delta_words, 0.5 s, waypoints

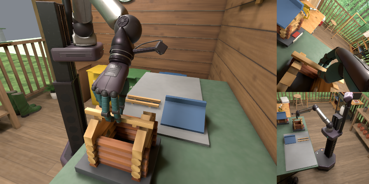R -52 229 314, 0 100 -3, -34 -3 -94, 9, tips 15 34 124, 24 57 126, 6 58 125, -10 42 56, -22 41 51. Base. Camera 438, 1 45 89, 100 -2 0

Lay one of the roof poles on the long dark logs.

R right 1 down 15 away 4 tipaway 0 close 9t502516494i498490497m500493497r500500501l500500500 B500500500
